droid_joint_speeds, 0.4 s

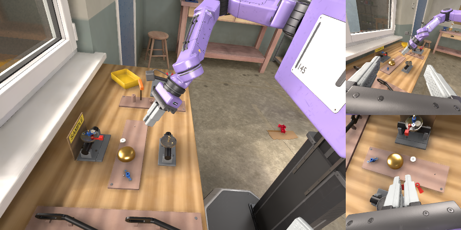R joints 95 38 60 113 33 54 56, 520 -69 855, 50 26 -83, 46 -89 0, 11. L joints 93 125 66 124 8 -72 92, 341 334 1029, 44 -89 -10, -90 -44 -5, 94. Torso joints 756. Camera 480 407 1272, -6 -78 -63, -99 -1 11

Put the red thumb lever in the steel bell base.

[0.16, 0.13, -0.14, 0.16, 0.47, -0.46, -0.69, 1.00, 0.00, 0.00, 0.00, 0.00, 0.00, 0.00, 0.00, 0.00, 0.000]
